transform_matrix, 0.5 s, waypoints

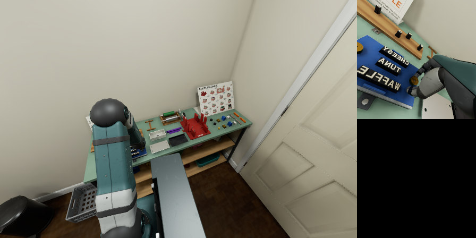R 42 -495 37, 0 0 -100, -7 -100 0, 17, tips 16 26 124, 16 73 126, 6 44 74. Base. Head -105 41. Camera -80 90 797, -20 -72 -66, -97 26 0
matrix: 0.997 -0.071 0.001 0.042 -0.071 -0.997 -0.005 -0.495 0.001 0.005 -1.000 0.037; gripper: 0.017; thumb: 0.016 0.026 0.124; index: 0.016 0.073 0.126; middle: 0.006 0.044 0.074
base: 0.000 0.000 0.000
head: -1.834 0.721

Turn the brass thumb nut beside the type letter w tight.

matrix: 0.997 -0.079 0.002 0.036 -0.079 -0.997 -0.005 -0.516 0.002 0.005 -1.000 0.036; gripper: 0.015; thumb: 0.015 0.025 0.124; index: 0.015 0.067 0.125
base: 0.000 0.000 -0.001
